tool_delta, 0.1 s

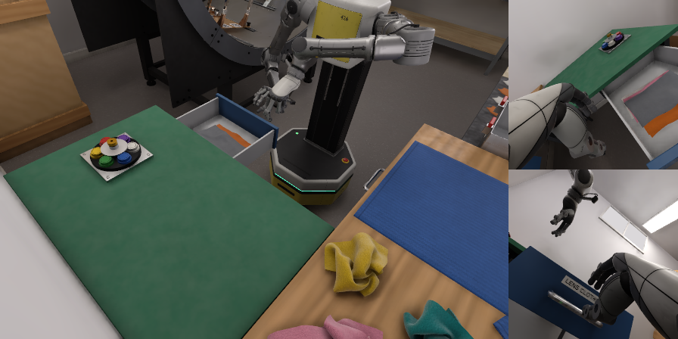R 66 826 1224, -61 42 -67, -28 -91 -30, 39, tips 14 23 134, 26 79 135, 7 78 135, -11 43 71. L 118 669 958, -1 100 -2, 70 2 71, 59, tips 12 -14 134, 26 -88 136, 7 -89 136, -11 -43 71. Base. Camera 1593, 4 71 70, 100 -6 0

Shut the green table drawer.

R501488504501500500501t500500500i500500500m500499500r500500500 L500500500t500500500i500500500m500500500r500500500 B500500500
